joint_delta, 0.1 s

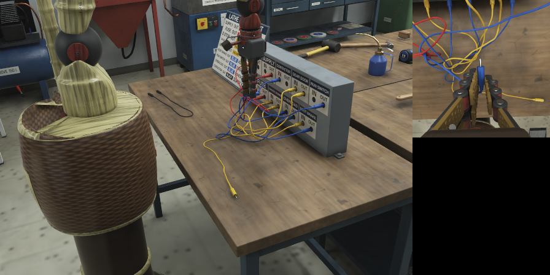R joints 9 8 33 100 1 39 -9, 533 -75 211, 0 1 -100, -1 -100 -1, 10. Torso joints 353. Base. Camera -38 -1174 716, 30 83 -47, 92 -38 -7

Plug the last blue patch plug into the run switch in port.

R516518494479499509485490 B500500500
